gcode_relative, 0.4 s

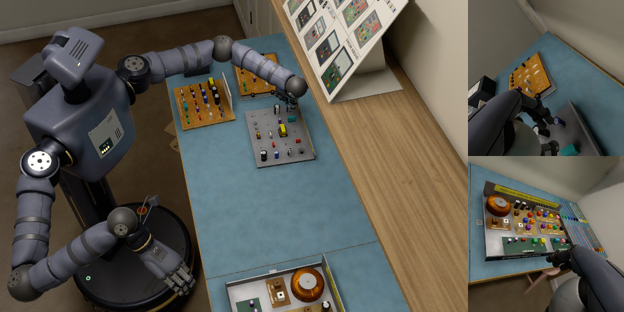R 544 -277 225, 0 0 -100, 100 0 0, 96, tips 15 -12 123, 21 106 124, 4 106 125, -13 107 122, -28 104 102. L 486 563 81, -3 2 -100, 65 -76 -3, 23, tips 15 -28 124, 24 -66 125, 6 -66 125, -10 -40 66, -22 -39 60. Base. Camera 1069 -729 1486, -35 53 -77, 87 50 -6

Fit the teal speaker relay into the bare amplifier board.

T2 G91 G1 X15.3 Y-11.8 Z-12.0
